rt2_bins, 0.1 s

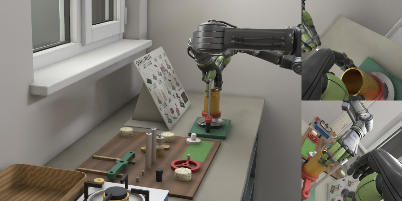R 549 -79 206, 11 58 -81, -15 81 56, 30, tips 15 25 124, 21 69 126, 4 69 125, -12 70 122, -28 72 109. L 488 50 152, -1 0 -100, -8 100 0, 51, tips 16 -12 124, 24 -78 125, 6 -79 125, -10 -42 56, -22 -42 51. Base. Camera -394 1657 588, 57 -78 -25, -80 -60 2

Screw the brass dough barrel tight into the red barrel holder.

0 128 128 128 128 128 128 175 128 128 128 128 128 128 128 128 128 128 128 128 128 128 128 128 128 128 128 128 99 158 128 128 128 128 128 128 128 128 128 128 128 128 128 128 128 128 128 128
